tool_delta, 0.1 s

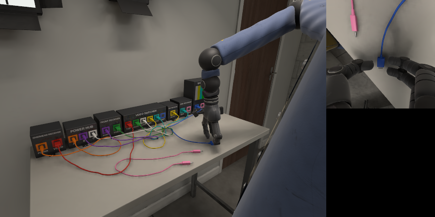R 228 398 715, 13 99 -1, -5 1 100, 32, tips 0 -28 158, 15 26 160, -15 26 160. Base. Camera 423, 0 33 95, 100 0 0

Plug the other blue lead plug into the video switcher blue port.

R503500518502498501499t500500500i500500500m500501500 B500500500
